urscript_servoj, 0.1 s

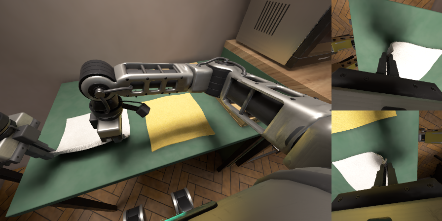R joints 75 8 -80 104 -104 94 6, 342 66 71, 1 12 -99, -100 4 -1, 7. L joints 112 71 -119 125 -84 74 -41, 347 261 70, -1 -12 -99, 100 -5 0, 4. Torso joints 344. Base. Head -17 49. Camera 114 -23 414, 63 -20 -75, -30 -95 0
servoj([1.3126, 0.1378, -1.3879, 1.8186, -1.8073, 1.6480, 0.1029]) # right
rq_move(239) # right
servoj([1.9486, 1.2377, -2.0760, 2.1843, -1.4733, 1.2891, -0.7231]) # left
rq_move(245) # left
set_torso([0.344])
set_base([0.000, 0.000, 0.0000])
set_head([-0.3024, 0.8490])

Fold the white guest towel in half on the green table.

servoj([1.3707, 0.1299, -1.3399, 1.6976, -1.7507, 1.6717, -0.0058]) # right
rq_move(237) # right
servoj([1.9648, 1.1468, -2.0166, 2.0438, -1.3792, 1.3395, -0.7811]) # left
rq_move(250) # left
